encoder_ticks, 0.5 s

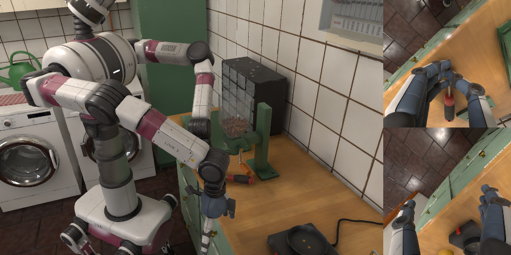R joints 98 8 22 43 -27 -58 -80, 673 -241 964, 0 0 -100, 0 100 0, 126, tips 0 -75 145, 23 74 147, 0 74 147, -23 74 147. L joints 93 6 51 83 -88 -60 -11, 513 60 901, 7 17 -98, -3 99 16, 0, tips 0 6 144, 23 -2 145, 0 -7 147, -23 0 145. Torso joints 337. Camera 920 -774 1640, -43 76 -49, 88 47 -6
3163,2138,2293,2541,1745,1386,1139,126,0,-75,145,23,74,147,0,74,147,-23,74,147,3110,2115,2624,2994,1049,1364,1918,0,0,6,144,23,-2,145,0,-7,147,-23,0,145,337

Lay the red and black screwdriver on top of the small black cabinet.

3162,2138,2293,2538,1745,1384,1138,126,0,-75,145,23,74,147,0,74,147,-23,74,147,3099,2117,2639,2975,1074,1380,1949,0,0,-1,141,23,-2,145,0,-1,145,-23,0,145,337
